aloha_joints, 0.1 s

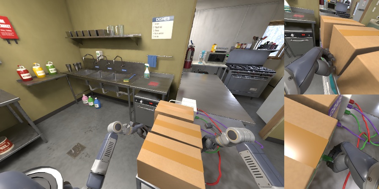R joints 41 53 -56 78 52 -85 32, 560 -196 67, -30 35 -89, 94 -7 -34, 13, tips 17 31 124, 23 61 126, 5 58 124, -10 41 60, -22 41 53. L joints 35 21 -26 92 54 -75 7, 528 136 74, -5 -71 -71, -100 7 0, 13, tips 15 -36 124, 26 -68 127, 6 -59 125, -10 -40 66, -22 -39 59. Torso joints 640. Base. Camera 119 29 638, 82 29 -49, 33 -94 0
[0.607, 0.372, -0.446, 1.604, 0.938, -1.318, 0.124, 0.14, 0.015, -0.036, 0.124, 0.026, -0.068, 0.127, 0.006, -0.059, 0.125, -0.010, -0.040, 0.066, -0.022, -0.039, 0.059, 0.709, 0.926, -0.985, 1.355, 0.899, -1.480, 0.565, 0.14, 0.017, 0.031, 0.124, 0.023, 0.061, 0.126, 0.005, 0.058, 0.124, -0.010, 0.041, 0.060, -0.022, 0.041, 0.053, 0.640, 0.000, 0.000, 0.000]

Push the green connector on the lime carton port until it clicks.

[0.622, 0.408, -0.429, 1.557, 0.966, -1.333, 0.091, 0.10, 0.015, -0.036, 0.124, 0.024, -0.060, 0.126, 0.006, -0.059, 0.125, -0.010, -0.040, 0.065, -0.021, -0.039, 0.059, 0.710, 0.926, -0.985, 1.353, 0.898, -1.479, 0.563, 0.32, 0.015, 0.023, 0.124, 0.024, 0.070, 0.125, 0.006, 0.071, 0.125, -0.010, 0.041, 0.062, -0.021, 0.039, 0.058, 0.640, 0.000, 0.000, 0.000]
